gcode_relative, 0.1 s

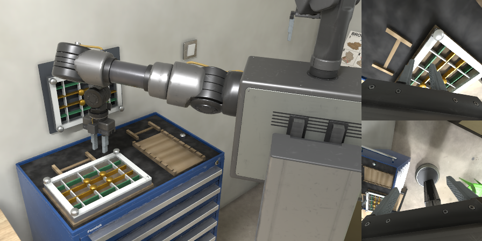R 488 12 497, 0 0 -100, 0 -100 0, 110. L 233 684 89, -6 1 -100, -20 -98 0, 34. Base. Camera -797 114 850, 85 22 -49, 26 -96 3

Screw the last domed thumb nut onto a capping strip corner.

T2 G91 G1 X18.6 Y-12.8 Z0.1 A0.1 B0.4 C3.5 S34.2
